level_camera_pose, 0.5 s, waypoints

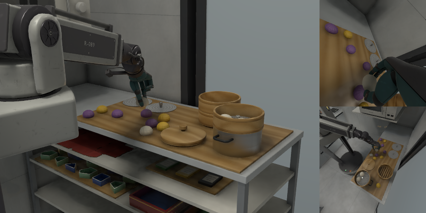R -77 412 1350, 21 98 0, 5 -1 100, 40, tips 15 18 122, 24 73 123, 6 73 123, -8 31 76, -18 32 69. Base. Camera 523, -1 31 95, 100 2 0
R481603587521598500505499600040t500500500i500500500m500500500r500500500l500500500 B500500500

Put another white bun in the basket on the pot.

R509594575522598501500499600038t500502500r500500499l501500501
